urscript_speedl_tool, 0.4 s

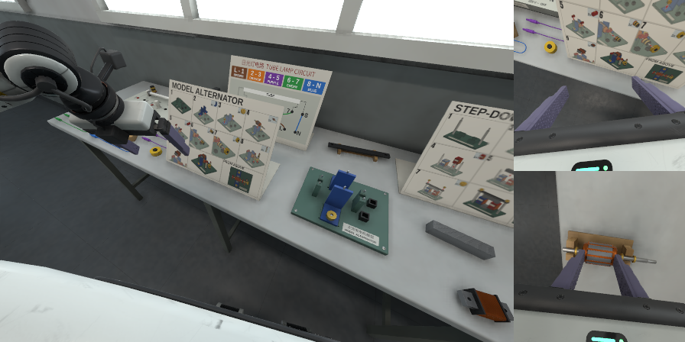R 786 417 -70, 0 100 0, 53 0 85, 58. L -258 303 345, 2 91 42, 100 0 -4, 128. Base. Head 12 48. Camera 495, 0 75 66, 100 0 0

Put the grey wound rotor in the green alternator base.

speedl(in_tool([0.000, 0.000, 0.000, 0.00, 0.00, 0.00]), a=5) # right
rq_move(195) # right
speedl(in_tool([0.000, 0.000, 0.000, 0.00, 0.00, 0.00]), a=5) # left
rq_move(0) # left
set_base([0.000, 0.000, 0.000])
set_head([0.00, 0.00])
